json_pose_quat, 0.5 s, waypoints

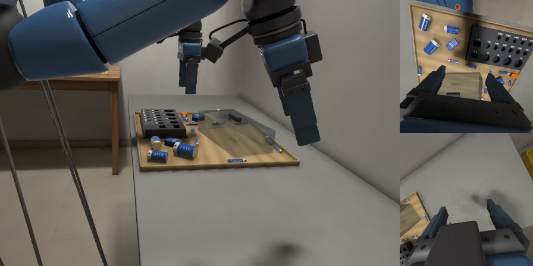R 472 -221 1000, 41 -1 -91, -29 -95 -12, 94. L 407 288 947, 0 0 -100, 0 100 0, 94. Base. Camera 224 -622 1121, 23 92 -32, 97 -22 7
{"right": {"position": [0.472, -0.221, 1.000], "rotation": [0.028, -0.965, 0.155, -0.210], "gripper": 0.094}, "left": {"position": [0.407, 0.288, 0.947], "rotation": [0.001, 0.000, -1.000, 0.001], "gripper": 0.094}, "base": [0.000, 0.000, 0.000]}

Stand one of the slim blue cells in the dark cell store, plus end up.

{"right": {"position": [0.472, -0.221, 0.938]}, "left": {"position": [0.411, 0.292, 0.887], "rotation": [-0.008, 0.004, -1.000, 0.000]}}
